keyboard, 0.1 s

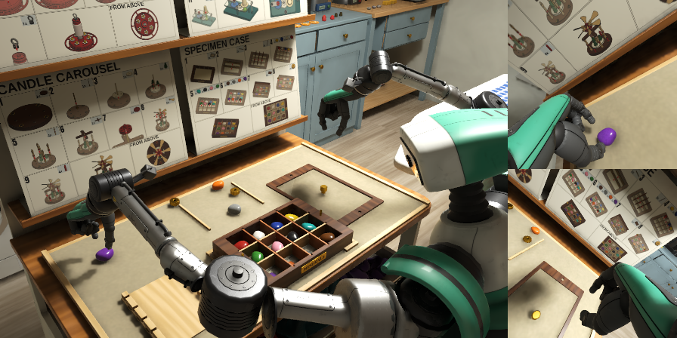R 220 524 1131, -2 100 0, -72 -2 69, 19, tips 15 23 124, 15 71 125, 6 43 74, -9 40 66, -21 39 59. L -335 643 794, -1 100 1, 77 2 -63, 22, tips 15 -21 124, 15 -72 125, 6 -43 74, -10 -40 66, -21 -39 60. Base. Camera 709, 0 50 87, 100 -1 0

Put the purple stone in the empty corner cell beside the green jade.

L> d1 f2 w1 z3 thumb 0 3 0 index 0 -3 0
